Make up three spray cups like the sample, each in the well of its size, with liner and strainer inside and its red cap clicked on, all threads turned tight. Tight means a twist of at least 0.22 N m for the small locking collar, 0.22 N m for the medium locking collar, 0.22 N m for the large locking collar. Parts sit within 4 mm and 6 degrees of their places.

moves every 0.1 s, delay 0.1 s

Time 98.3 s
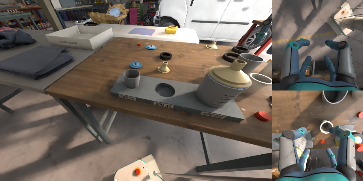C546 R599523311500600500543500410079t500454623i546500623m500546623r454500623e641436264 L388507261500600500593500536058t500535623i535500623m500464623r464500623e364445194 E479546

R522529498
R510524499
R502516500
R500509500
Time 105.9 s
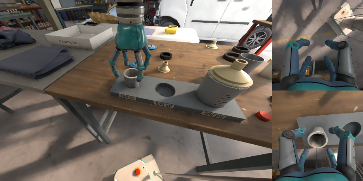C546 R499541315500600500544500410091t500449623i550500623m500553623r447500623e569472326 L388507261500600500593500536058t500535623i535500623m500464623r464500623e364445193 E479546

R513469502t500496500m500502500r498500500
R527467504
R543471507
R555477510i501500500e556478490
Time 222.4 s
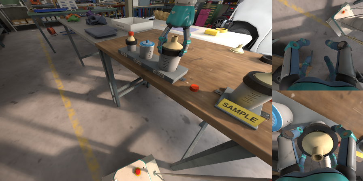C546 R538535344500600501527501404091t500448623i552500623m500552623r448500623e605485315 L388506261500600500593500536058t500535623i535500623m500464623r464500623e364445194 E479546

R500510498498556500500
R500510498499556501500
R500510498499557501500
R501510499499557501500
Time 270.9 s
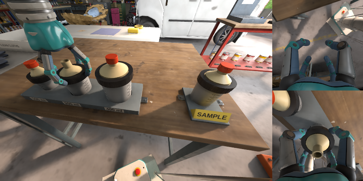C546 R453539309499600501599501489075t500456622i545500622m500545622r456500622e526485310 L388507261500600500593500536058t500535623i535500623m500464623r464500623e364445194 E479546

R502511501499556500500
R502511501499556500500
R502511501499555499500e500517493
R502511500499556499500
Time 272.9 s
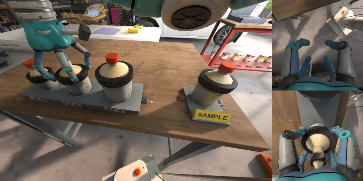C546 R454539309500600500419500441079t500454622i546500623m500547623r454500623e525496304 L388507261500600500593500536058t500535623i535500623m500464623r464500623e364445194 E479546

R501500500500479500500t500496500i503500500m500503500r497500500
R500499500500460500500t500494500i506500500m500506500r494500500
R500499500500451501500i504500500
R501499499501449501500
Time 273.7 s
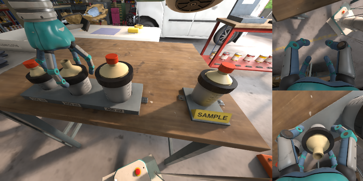C546 R454539309500600500521500402092t500447623i552500623m500553623r448500623e527490308 L388507261500600500593500536058t500535623i535500623m500464623r464500623e364445194 E479546

R500499499500449501500
R500499499500448501500
R500498500501449501500
R500499499501448500500
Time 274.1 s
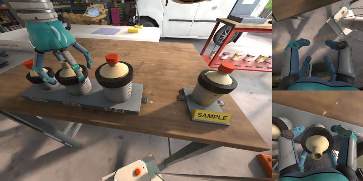C546 R454539309500600500583500444091t500448623i552500623m500552623r448500623e527487309 L388507261500600500593500536058t500535623i535500623m500464623r464500623e364445194 E479546

R501499499500449500500
R500498500500448501500e500498501
R500499500500448501500
R500499499501448501500
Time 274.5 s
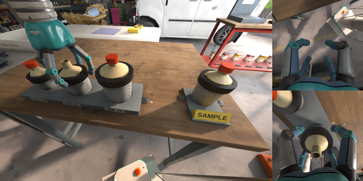C546 R454539309500600500599500516091t500448623i552500623m500552623r448500623e527485310 L388507261500600500593500536058t500535623i535500623m500464623r464500623e364445194 E479546

R501499499501449500500
R501499499500449500500
R500498499500448500500
R500498499500448501500
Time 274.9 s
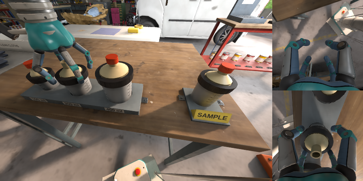C546 R454539309500600500568500573091t500448623i552500623m500552623r448500623e527482311 L388507261500600500593500536058t500535623i535500623m500464623r464500623e364445194 E479546

R500499499501448501500
R500499500501452501500
R500499500500470500500
R501498499500489500500
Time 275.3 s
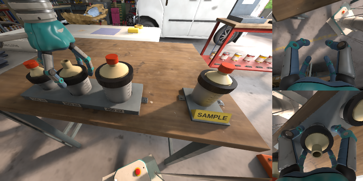C546 R454539309500600500500500600091t500448623i552500623m500552623r448500623e526480311 L388507261500600500593500536058t500535623i535500623m500464623r464500623e364445194 E479546

R501498499500498500500
hold
R500499499
hold
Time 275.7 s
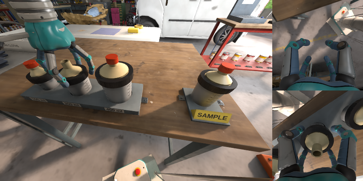C546 R454539309500600500490500599091t500448623i552500623m500552623r448500623e527479312 L388507261500600500593500536058t500535623i535500623m500464623r464500623e364445194 E479546

hold
Rt500508499i491500500m500491500r510500500
R500498499t500512499i487500500m500487500r513500500
Rt500510500i487500500m500488500r513500500
Rt500503501m500491500
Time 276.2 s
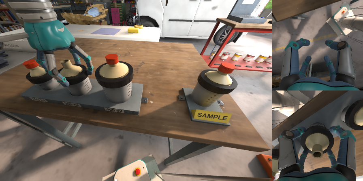C546 R454539309500600500490500600080t500453623i547500623m500547623r453500623e526479311 L388507261500600500593500536058t500535623i535500623m500464623r464500623e364445194 E479546

Rt500518497i470500493m500471493r530500493
R501500500t500532490i453500481m500454481r547500481
R501507500t500536487i449500476m500450476r551500476
R501514500500504500500t500535488m500451477
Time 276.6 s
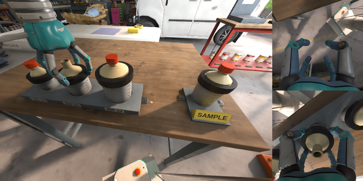C546 R454539309500600500490500600076t500455623i545500623m500544623r455500623e526479311 L388507261500600500593500536058t500535623i535500623m500464623r464500623e364445194 E479546

R501514500500521499500e500513496
R501514500499540499500
R501514500499550499500i450500477r549500477
R501514500499553499500
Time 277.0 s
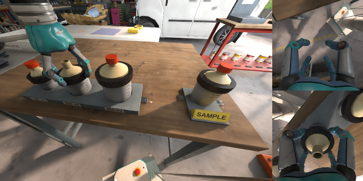C546 R454540309500600500519500598076t500455622i545500622m500544622r456500622e526481311 L388507261500600500593500536058t500535623i535500623m500464623r464500623e364445194 E479546

R501514500499553499500
R501513500499553499500
R501513500499552499500e503515496
R501513500499552499500e502517495
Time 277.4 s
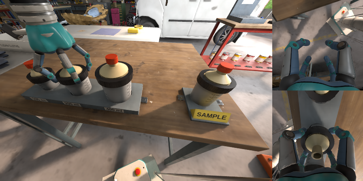C546 R453540309500600500576500565076t500455622i545500622m500544622r456500622e526483311 L388507261500600500593500536058t500535623i535500623m500464623r464500623e364445194 E479546

R501513500499553499500
R501513501499553499500
R501513501499553500500
R502513501499553500500
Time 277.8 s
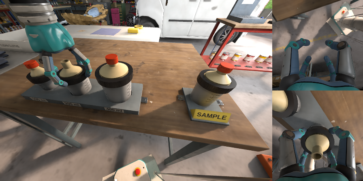C546 R453540309500600501599500486076t500455622i545500622m500544622r456500622e526486310 L388507261500600500593500536058t500535623i535500623m500464623r464500623e364445194 E479546

R502513501499553499500
R501513501499553499500
R502513501499553500500e501517494
R502513501499553500500e502519493
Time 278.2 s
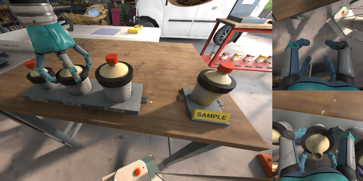C546 R453540309500600501562501422076t500455622i545500622m500544622r456500622e526489309 L388507261500600500593500536058t500535623i535500623m500464623r464500623e364445194 E479546

R502513501498552499500
R502513501498553499500
R503513501499553500500
R503513501499554500500
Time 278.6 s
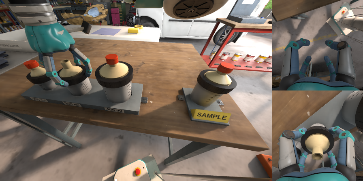C546 R453540309500600500492500400076t500455622i544500622m500544622r456500622e525493306 L388507261500600500593500536058t500535623i535500623m500464623r464500623e364445194 E479546

R503513501499554499500
R503513502499551499500e501518491
R502513501499533500500
R503513501499514500500
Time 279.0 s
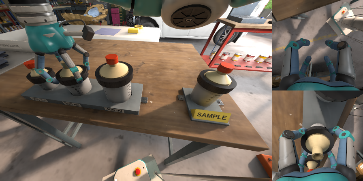C546 R453540309500600501427500432076t500455622i545500622m500544622r456500622e525497304 L388507261500600500593500536058t500535623i535500623m500464623r464500623e364445194 E479546

hold
hold
R503505501t500527494i460500487m500461487r540500487
R503498501t500509499i485500498m500485498r515500498
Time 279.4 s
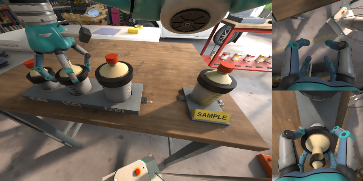C546 R453540309500600500420500440076t500455622i544500622m500544622r456500622e525497304 L388507261500600500593500536058t500535623i535500623m500464623r464500623e364445194 E479546

R502497501t500499500i501500500m500501500r499500500
Rt500498500i501500500m500502500r498500500
R502496500t500497500i502500500m500502500r498500500
R501494500t500497500i503500500m500503500r497500500
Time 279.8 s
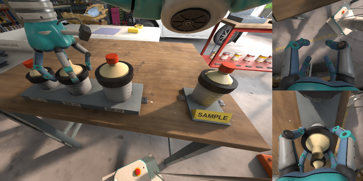C546 R454539309500600500419500441081t500453622i547500623m500547623r453500623e525497303 L388507261500600500593500536058t500535623i535500623m500464623r464500623e364445194 E479546

R500487500t500492500i508500500m500509500r492500500
R500480499t500494500m500507500r493500500
R500477499i505500500
R500481499
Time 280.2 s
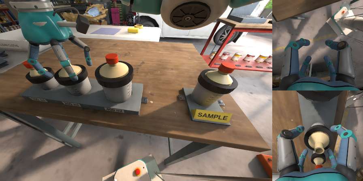C546 R454534309500600500419500441094t500446623i553500623m500553623r447500623e525495304 L388507261500600500593500536058t500535623i535500623m500464623r464500623e364445193 E479546

R500488499
hold
hold
hold
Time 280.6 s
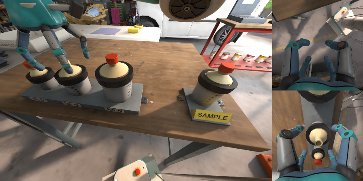C546 R454529309500600500419500442096t500445623i555500623m500554623r445500623e525493305 L388507261500600500593500536058t500535623i535500623m500464623r464500623e364445194 E479546

R503491500500498500500t500512500i491500500m500490500r510500500e503493505
R507482500500495500500t500515500i487500500m500487500r513500500e507486511
R517475501500491500500t500513500i487500500m500487500r513500500e517479520
R529472502500489500500t500505500i488500500m500488500r512500500e528475527
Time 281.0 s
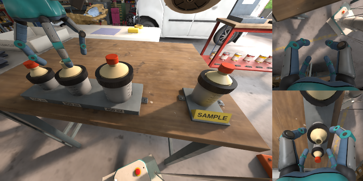C546 R456525309500600500422500438075t500457623i546500623m500546623r454500623e526490307 L388507261500600500593500536058t500535623i535500623m500464623r464500623e364445194 E479546

R543471504501488500500t500502500i495500500m500495500r505500500e543468533
R554474504500488500500t500504500i495500500m500495500r505500500e554463533
R561477504500488500500i497500500e560460528
R563481504500488500500i494500500m500494500r506500500e563468520
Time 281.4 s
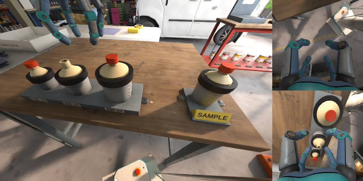C546 R475514311500600501434500425063t500462623i538500623m500538623r462500623e543477320 L388507261500600500593500536058t500535623i535500623m500464623r464500623e364445194 E479546

R563485505499488500500t500514497i478500494m500478494r522500494e563474512
R563487505499488499500t500505500i492500499m500492499r508500499e565480506
R564488506500488499500t500498501i504500501m500505501r495500501e564486499 Le500500500
R563489505500488500500
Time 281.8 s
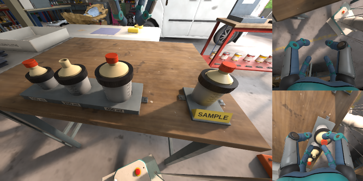C546 R502507313500600500448500414041t500470622i525500621m500525621r475500621e570463326 L388506261500600500593500536058t500535623i535500623m500464623r464500623e364444193 E479546

R564490506500488500500
R564495505500488499500
R563498505500488499500i502500500r499500500
R563502506500488499500
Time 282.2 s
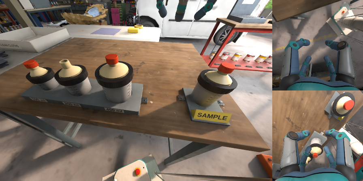C546 R530505316499600500464500407058t500464623i535500623m500535623r464500623e598461321 L388507261500600500593500536058t500535623i535500623m500464623r464500623e364445194 E479546

R563508506500488500500
R561514505501488500500
R557523505501488499500
R553532505500487499500
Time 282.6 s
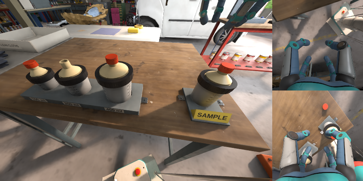C546 R556510318499600500481500402058t500464623i536500623m500536623r464500623e624457303 L388507261500600500593500536058t500535623i535500623m500464623r464500623e364445194 E479546

R544542505500487500500
R535550504501488500500
R523552502501488499500
R514549501500488499500
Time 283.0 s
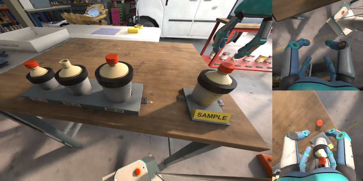C546 R573529320500600500499500400058t500464623i536500623m500536623r464500623e635454289 L388507261500600500593500536058t500535623i535500623m500464623r464500623e364445194 E479546

R506541501500488500500
R503531500501489500500
R501519499501492500500
R500509499500496500500
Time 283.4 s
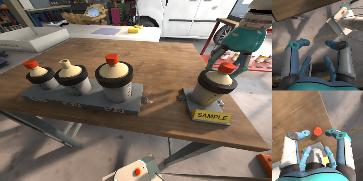C546 R576546320500600500516500401058t500464623i536500623m500536623r464500623e636462290 L388507261500600500593500536058t500535623i535500623m500464623r464500623e364445194 E479546

R500503500
hold
hold
hold
R502511502t500509500i492500500m500492500r508500500
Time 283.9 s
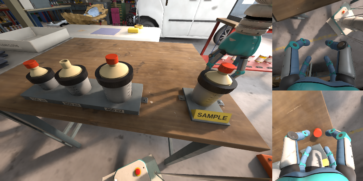C546 R576548320500600500518500402058t500464623i536500623m500536623r464500623e636464291 L388507261500600500593500536058t500535623i535500623m500464623r464500623e364445194 E479546

R503523504t500512500i488500500m500488500r512500500
R503525503t500512500i488500500m500488500r512500500
R501519501t500513500i488500500m500488500r512500500
R500510500t500512500i488500500m500488500r512500500
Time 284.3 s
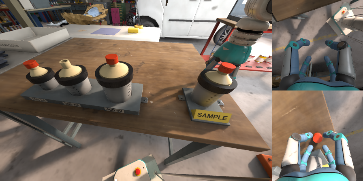C546 R577555321500600500518500402038t500475623i526500623m500527623r474500623e635469292 L388507261500600500593500536058t500535623i535500623m500464623r464500623e364445194 E479546

R500504500t500512500i488500500m500488500r512500500
Rt500506497i491500496m500491496r509500496
Rt500517488i476500484m500474483r524500484
Rt500527479i464500470m500461468r537500469
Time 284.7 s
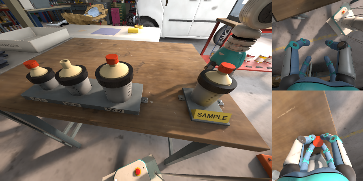C546 R577558321500600500518500402024t500483625i519500625m500521625r481500625e634471292 L388507261500600500593500536058t500535623i535500623m500464623r464500623e364445194 E479546

Rt500530477i461500466m500459464r539500466
R500498499t500528478m500460465
R500494499t500528479i463500468r538500468
R500488499m500460466
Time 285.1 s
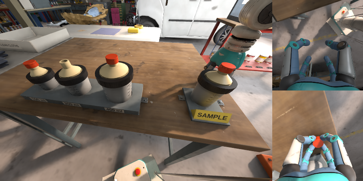C546 R577559321500600500518500402021t500485622i517500622m500519623r483500622e634471292 L388507261500600500593500536058t500535623i535500623m500464623r464500623e364445194 E479546

R500478499500499500500
R499469499500498500500
R495458499
R491450498500499500500
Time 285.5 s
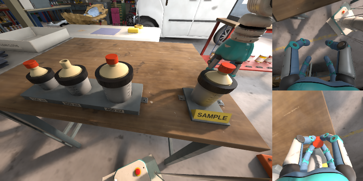C546 R577552321500600500519500402021t500485622i517500622m500519623r483500622e635466291 L388507261500600500593500536058t500535623i535500623m500464623r464500623e364445194 E479546

R483444498500498500500
R475442497
R466445496500499500500
R458452494499499500500e478502529
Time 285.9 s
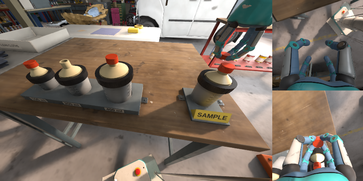C546 R570528321500600500522500402021t500485622i517500622m500519623r483500622e634458292 L388507261500600500593500536058t500535623i535500623m500464623r464500623e364445194 E479546

R449461493499498500500
R443470493
R439479493500499501500
R437486493500499501500
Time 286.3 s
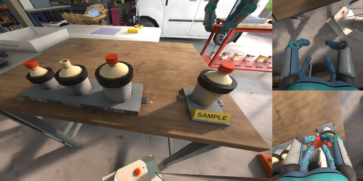C546 R552512318500600500524500403021t500485622i517500622m500519623r483500622e620461308 L388507261500600500593500536058t500535623i535500623m500464623r464500623e364445194 E479546

R436493492500498500500
R435497492
R434501492500499500500
R435504492500498501500t500527480i463501469m500460465r538501468
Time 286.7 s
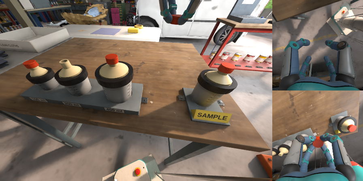C546 R521507315500600500526500403021t500485622i517500622m500519623r483500622e592466323 L388507261500600500593500536058t500535623i535500623m500464623r464500623e364445194 E479546

R436505491
R435506491500499501500
R435506492500498500500
R436507492
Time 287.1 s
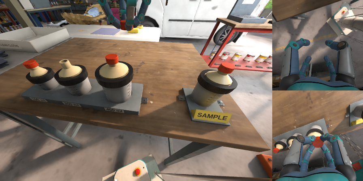C546 R493510312500600500527500404021t500485622i517500622m500519623r483500622e564468326 L388507261500600500593500536058t500535623i535500623m500464623r464500623e364445194 E479546

R436510492500499501500i463501469r538501468
R438512492500499501500i463501469r538501468
R446514493500498501500i463501469r538501468
R459515494i463501469r538501468
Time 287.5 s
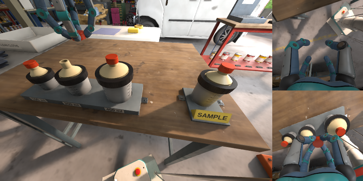C546 R466514309501600500529499404021t500485622i517500622m500519623r483500622e537468319 L388507261500600500593500536058t500535623i535500623m500464623r464500623e364445194 E479546

R475516497501498501500i463502469r538501468
R490514499i463502469r538502468
R497510499i463502469r538502468
R500505499i463502469m500460464r538502468
